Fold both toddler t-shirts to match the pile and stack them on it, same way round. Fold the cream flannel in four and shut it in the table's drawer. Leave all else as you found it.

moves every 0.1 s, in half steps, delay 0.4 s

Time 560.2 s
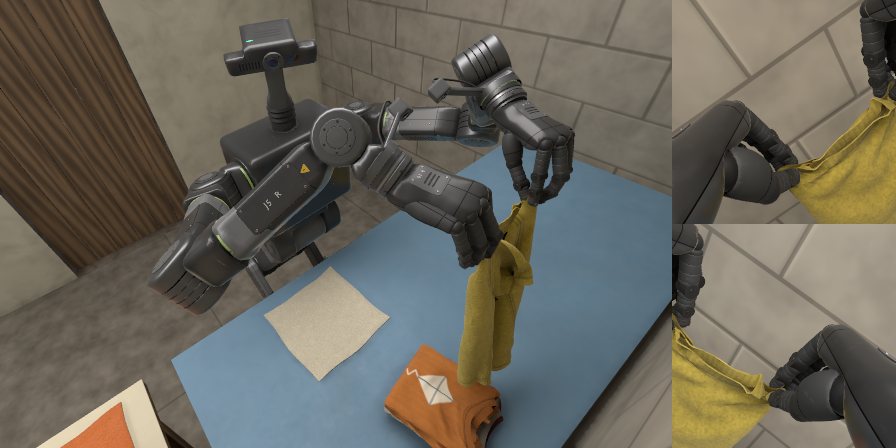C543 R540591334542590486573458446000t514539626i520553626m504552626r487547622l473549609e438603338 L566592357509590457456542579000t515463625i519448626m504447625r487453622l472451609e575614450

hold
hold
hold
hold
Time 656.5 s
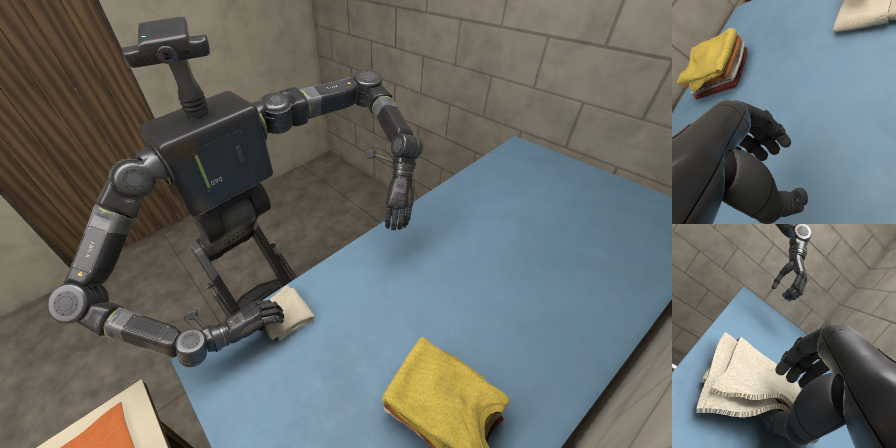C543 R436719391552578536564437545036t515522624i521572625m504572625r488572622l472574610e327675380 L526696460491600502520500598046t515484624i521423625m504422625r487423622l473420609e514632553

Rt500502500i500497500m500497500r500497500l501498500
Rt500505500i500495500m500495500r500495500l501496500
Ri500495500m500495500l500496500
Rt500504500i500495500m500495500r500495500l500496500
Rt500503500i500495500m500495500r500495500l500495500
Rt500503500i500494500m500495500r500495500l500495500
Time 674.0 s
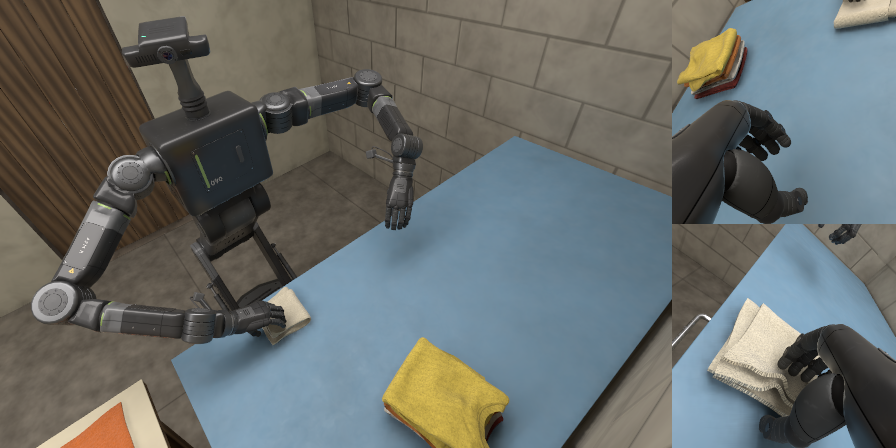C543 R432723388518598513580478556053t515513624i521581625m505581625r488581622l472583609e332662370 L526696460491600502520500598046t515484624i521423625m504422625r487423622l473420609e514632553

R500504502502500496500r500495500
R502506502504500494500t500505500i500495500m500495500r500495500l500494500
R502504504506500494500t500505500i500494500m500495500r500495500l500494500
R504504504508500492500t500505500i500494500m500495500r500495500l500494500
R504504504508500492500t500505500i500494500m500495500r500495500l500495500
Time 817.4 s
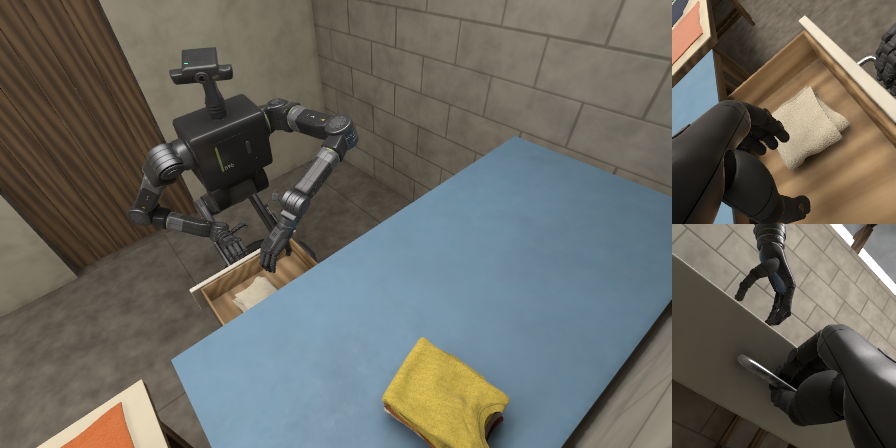C543 R395751473554547430530412464000t515543623i521551624m504548624r488551622l472557609e288723522 L433724452501600501579499562060t515491625i521416625m504415625r487415622l472413609e493656528

L537482527496500504500
Rl501498499 L535486525498500504500
L533488523498500504500
L529490519498500504500
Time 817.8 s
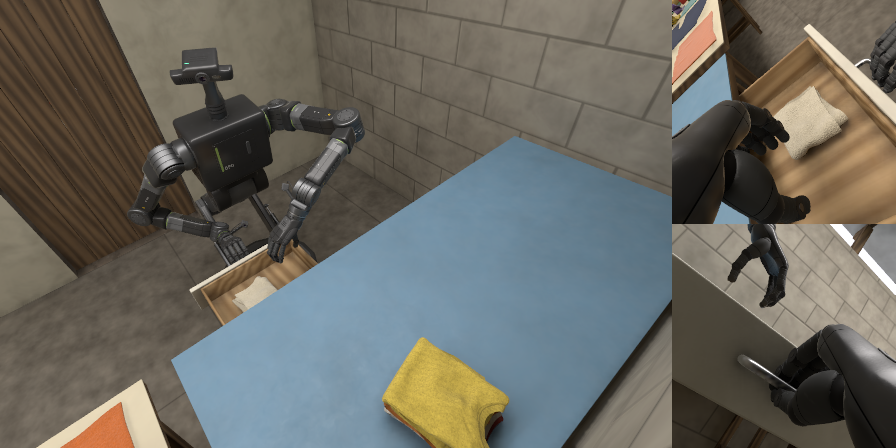C543 R395751473554547430530412464000t515543623i521551624m504548624r487551622l472557609e288723522 L440718456497600498579503562060t515491625i521416625m504415625r487415622l472413609e499655536

L523494517
hold
Rl501498500
hold
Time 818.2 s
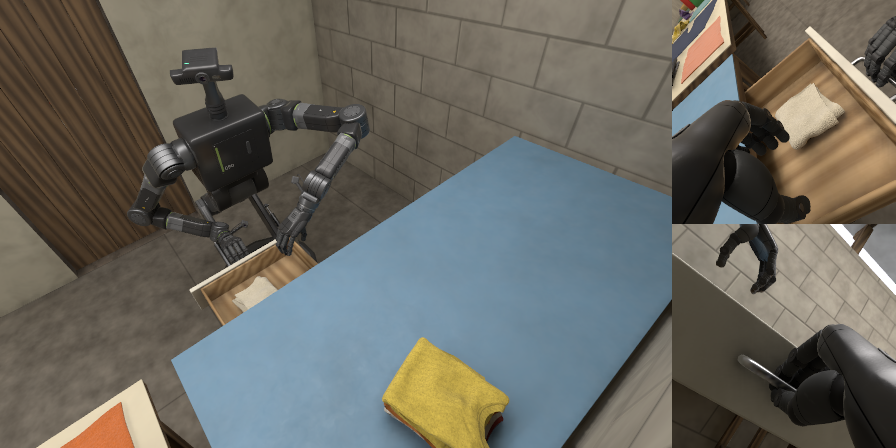C543 R395751473554547430530412464000t515543623i521551624m504548624r487551622l472557609e288723522 L447716460495600496578507562060t515491625i521416625m504415625r487415622l472413609e503657544

hold
L512492512498496500500t500502500i500498500m500499500r500498500l500498500e507486518
L525484523498492500500t500507500i500493500m500493500r500493500l500493499
Rl500497499 L537474533498486500500t500513500i500487500m500487500r500487500l500490497
L541474539500484502500t500516499i500487500m500484500r500487500l500488495
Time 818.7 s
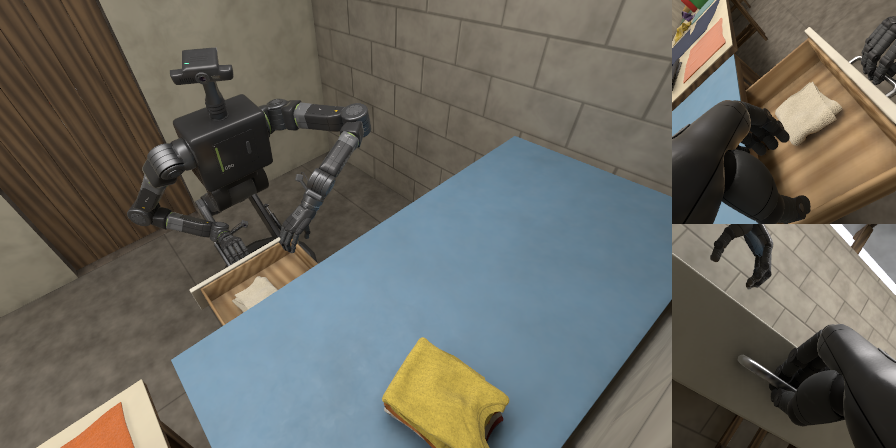C543 R395751473554547430530412464000t515543623i521551624m504548624r487551622l472557609e288723522 L448716462494600496578507562060t515491625i521416625m504415625r487415622l472413609e504657545

L547470547498480502500t500515498i500486499m500485500r500489500l500489495
L550470552498480502500r500492500
L554468556498478500500r500493500e515476586
Rt504525488 L558470560498476500500
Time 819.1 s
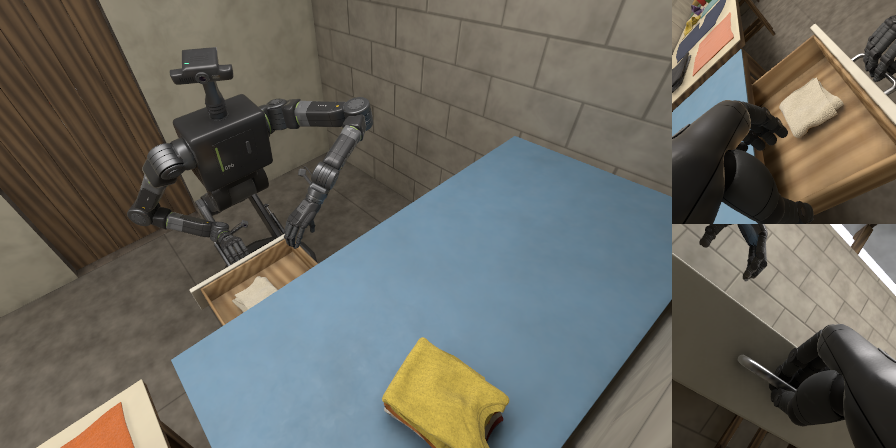C543 R395751473554547430530412464000t515543623i521551624m504548624r487551622l472557609e288723522 L454712467494600495573508568085t515504625i521403626m504403625r487403622l472403606e507654554

L560470564498474502500
L560476566500474502500
L562478568500474502500
Rl501497499 L562480570498476500500e491504600
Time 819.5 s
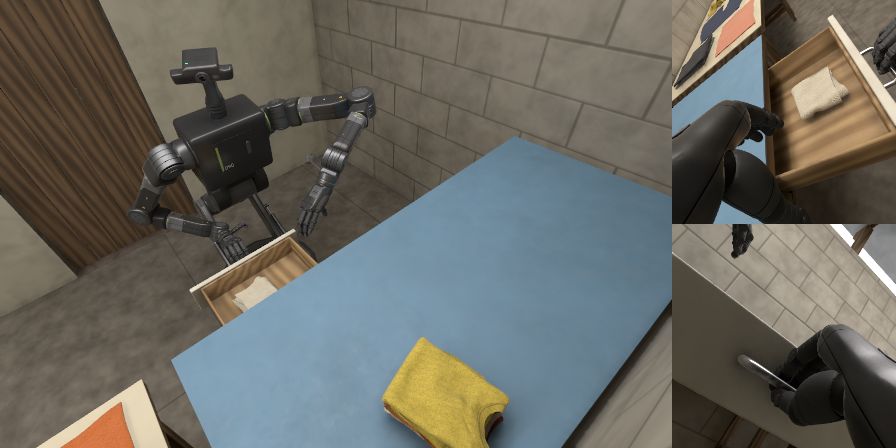C543 R395751473554547430530412464000t515543623i521551624m504548624r487551622l471557609e288723522 L466706479495599491560510579096t515513623i521395624m504394625r487393622l472397603e510650571

L558482570498476500500e487508600
L554482570498476502500e481510595
L552486568500476502500
L548486565500478500500
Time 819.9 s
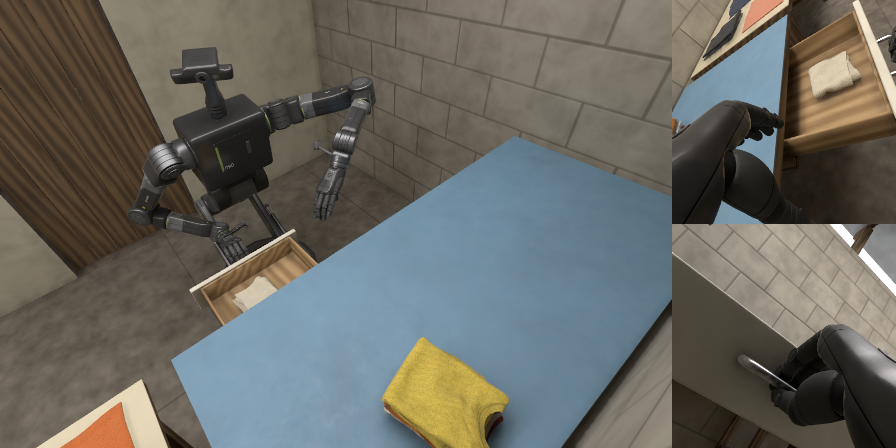C543 R395751473554547430530412464000t515543623i521551624m504548624r487551622l471557609e288723522 L477702491495599489547512587096t515513623i521394624m504394625r487393622l472397603e510651591

L544492559500480500500
L538492553498482500500
L533494545498484502500
Rr501496498 L525496537500488502500
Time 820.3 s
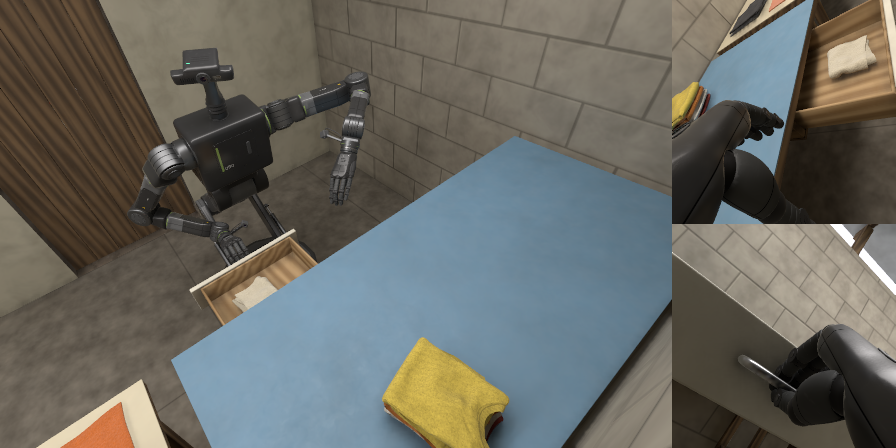C543 R395751473554547430530412464000t515543623i521551624m504548624r487551622l471557609e288723522 L488699504496599487532513594096t515513623i521394624m504394625r487393622l472397603e506654609

Rl502498500 L515498522
hold
hold
Rl501497499
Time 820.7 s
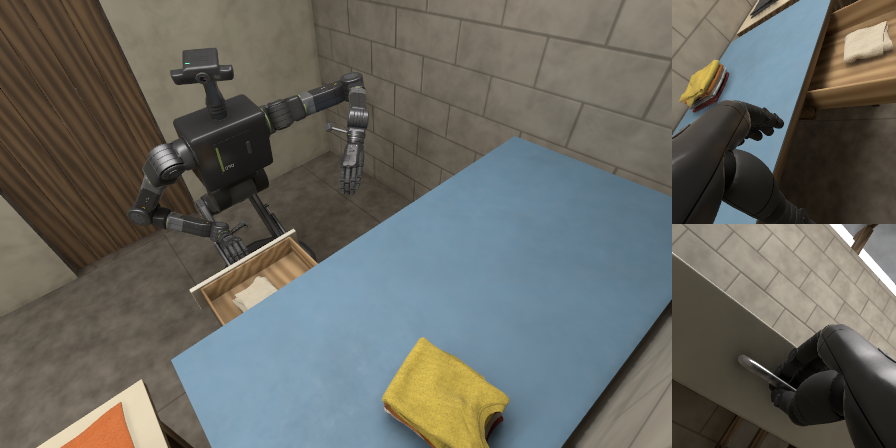C543 R395751473554547430530412464000t515543623i521551624m504548624r488551622l471557609e288723522 L495698514496599486521515597096t515513623i521394624m504394625r487393622l472397603e501659620

hold
hold
hold
L498500496
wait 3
R502496500
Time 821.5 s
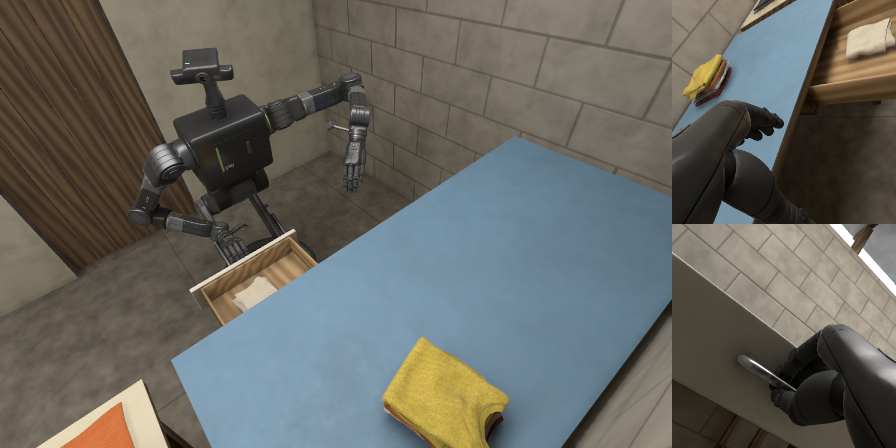C543 R395751473554547430530412464000t515543623i521551624m504548624r488551622l472557609e288723522 L495698515497599486521514597096t515513623i521394624m504394625r487393622l472397603e501659621

R504496496
R508496492
R512496488r500497499
R513496484m500496498
R515496482
R517496479r501497499
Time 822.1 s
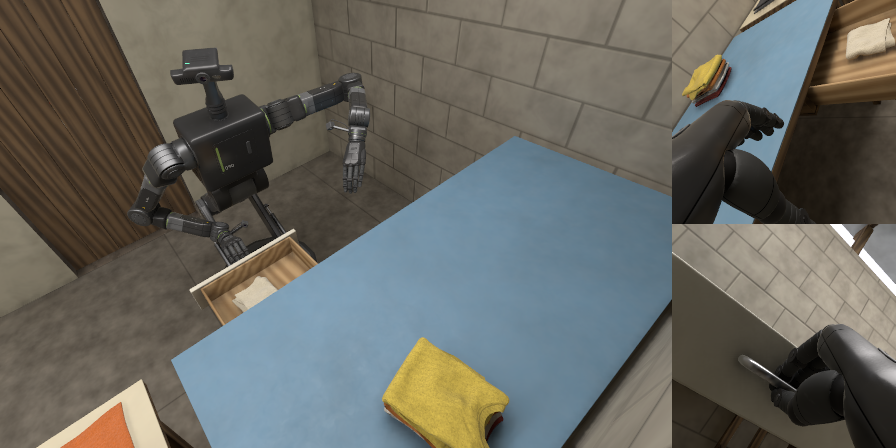C543 R395751473554547430530412464000t515543623i521550624m504548624r488550621l472557609e288724522 L495698515497599486521514597096t515513623i521394624m504394625r487393622l472397603e501659621

R519496477t504525488
R519496475
R521496473
R521496473
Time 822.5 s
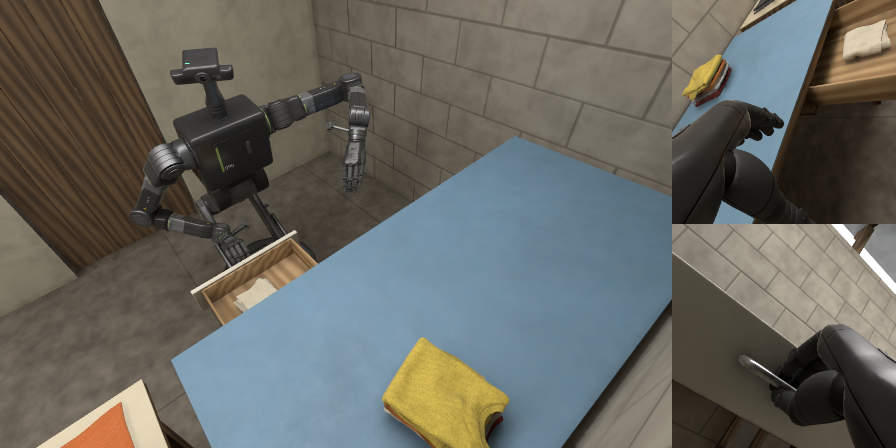C543 R397751470554547430530412464000t514543623i521550624m504547624r487550621l472557609e290725521 L495698515497599486521514597096t515513623i521394624m504394625r487393622l472397603e501659621

R521496473
R523496471
R523496469
R525496469
